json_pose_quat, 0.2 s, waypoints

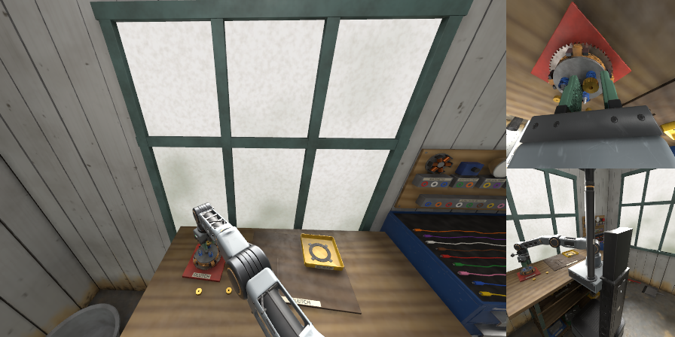R 573 403 94, 3 2 -100, 76 -65 1, 32. Base. Camera 31 170 771, 89 3 -46, 4 -100 0
{"arm": {"position": [0.573, 0.403, 0.094], "rotation": [0.004, -0.908, -0.419, -0.017], "gripper": 0.032}, "base": [0.000, 0.000, 0.000]}

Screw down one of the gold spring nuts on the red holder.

{"arm": {"rotation": [0.003, -0.902, -0.432, -0.016], "gripper": 0.037}}
